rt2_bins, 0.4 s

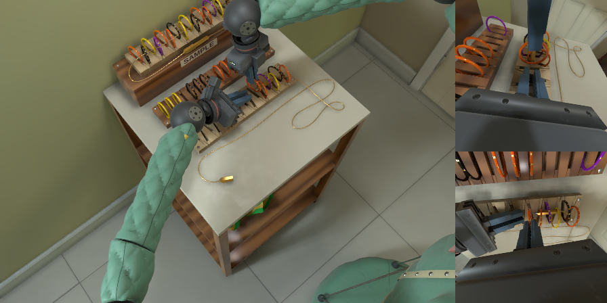R 786 -41 89, -17 -2 -99, 11 -99 0, 3. L 779 -10 36, -4 -91 -42, -100 5 0, 9. Camera 337 423 1017, 32 -26 -91, -67 -74 -2

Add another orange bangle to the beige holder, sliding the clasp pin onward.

0 128 128 122 128 128 128 254 128 129 128 128 128 128 233
